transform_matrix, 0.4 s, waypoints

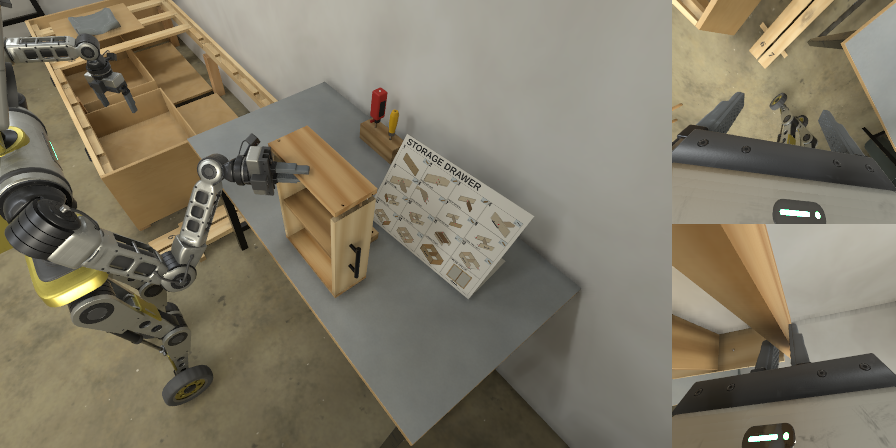R 543 -358 388, 75 -66 0, 1 1 100, 15. L 299 460 202, 0 0 -100, 59 -81 0, 105. Base. Camera 244 -882 1001, 36 48 -80, 80 -60 0
right matrix: 0.656 0.010 0.754 0.543 0.754 0.007 -0.657 -0.358 -0.012 1.000 -0.003 0.388; gripper: 0.015
left matrix: 0.810 0.586 -0.004 0.299 0.586 -0.810 0.001 0.460 -0.003 -0.003 -1.000 0.202; gripper: 0.105
base: 0.000 0.000 0.000

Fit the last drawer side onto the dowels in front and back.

right matrix: 0.665 0.002 0.746 0.543 0.746 0.012 -0.665 -0.359 -0.010 1.000 0.006 0.378; gripper: 0.000
